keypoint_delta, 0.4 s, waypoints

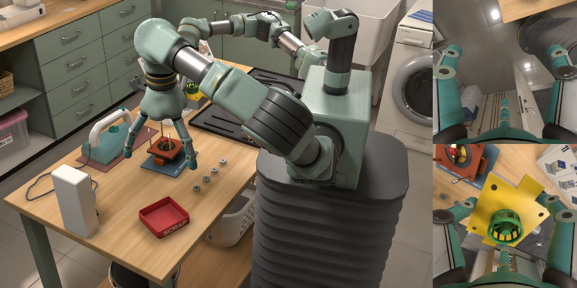R -93 846 1549, 0 100 0, 42 0 91, 108, tips 0 -56 147, 57 32 147, -56 31 147. L -107 583 830, 0 100 0, 28 0 96, 142, tips 0 82 147, 71 -41 147, -71 -41 147. Base. Camera 1060, 0 57 82, 100 0 0

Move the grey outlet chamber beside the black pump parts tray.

R589520620508501513495500487t500531495i451478491m548478490 L500500500 B500500500
